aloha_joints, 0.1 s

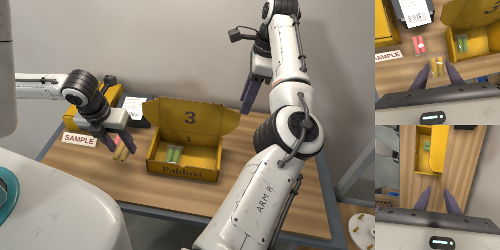R joints 97 16 -72 35 83 -106 -82, 624 -215 1032, -3 10 -99, 98 19 -1, 44. L joints 77 35 -77 118 71 -91 90, 433 83 909, 23 -11 -97, 15 -98 15, 53. Torso joints 342. Base. Camera 22 -256 1517, 67 23 -71, 36 -93 4
[1.343, 0.609, -1.344, 2.062, 1.239, -1.589, 1.573, 0.42, 1.687, 0.285, -1.252, 0.612, 1.449, -1.857, -1.425, 0.34, 0.342, 0.000, 0.000, 0.000]

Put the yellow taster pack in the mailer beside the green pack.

[1.400, 0.441, -1.365, 1.875, 1.250, -1.589, 1.571, 0.40, 1.688, 0.285, -1.252, 0.610, 1.450, -1.857, -1.427, 0.34, 0.342, 0.000, 0.000, 0.000]
